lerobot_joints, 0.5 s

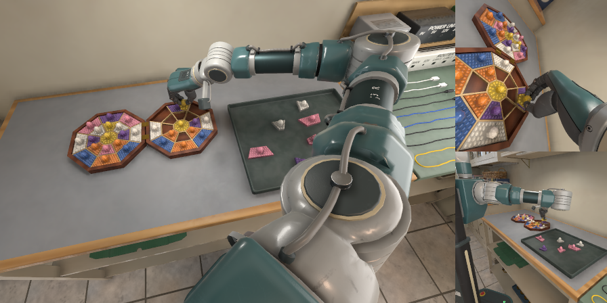R joints 70 80 -83 110 67 -32 -1, 550 -312 876, 29 -13 -95, 79 59 16, 8, tips 16 33 124, 23 58 125, 6 54 125, -10 43 56, -22 42 51. Torso joints 636. Base. Head -46 57. Camera 101 -55 1344, 37 -39 -84, -72 -69 0
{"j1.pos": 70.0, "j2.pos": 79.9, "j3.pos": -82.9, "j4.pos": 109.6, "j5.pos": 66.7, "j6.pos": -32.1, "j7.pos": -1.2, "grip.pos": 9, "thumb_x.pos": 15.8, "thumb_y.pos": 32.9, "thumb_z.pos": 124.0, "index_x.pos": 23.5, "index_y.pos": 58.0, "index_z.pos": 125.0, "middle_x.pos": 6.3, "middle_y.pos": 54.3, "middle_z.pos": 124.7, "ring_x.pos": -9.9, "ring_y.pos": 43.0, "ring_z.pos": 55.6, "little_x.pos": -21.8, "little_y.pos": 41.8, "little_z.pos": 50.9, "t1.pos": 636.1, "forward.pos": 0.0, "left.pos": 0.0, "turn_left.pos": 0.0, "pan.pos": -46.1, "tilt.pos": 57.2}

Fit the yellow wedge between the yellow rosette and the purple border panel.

{"j1.pos": 73.6, "j2.pos": 76.3, "j3.pos": -85.6, "j4.pos": 106.4, "j5.pos": 74.0, "j6.pos": -32.9, "j7.pos": -12.5, "grip.pos": 0, "thumb_x.pos": 16.6, "thumb_y.pos": 43.3, "thumb_z.pos": 120.8, "index_x.pos": 22.1, "index_y.pos": 50.0, "index_z.pos": 122.5, "middle_x.pos": 5.6, "middle_y.pos": 49.9, "middle_z.pos": 122.7, "ring_x.pos": -10.0, "ring_y.pos": 43.2, "ring_z.pos": 55.2, "little_x.pos": -21.4, "little_y.pos": 41.8, "little_z.pos": 50.9, "t1.pos": 636.1, "forward.pos": 0.0, "left.pos": -0.1, "turn_left.pos": 0.0, "pan.pos": -46.0, "tilt.pos": 57.2}
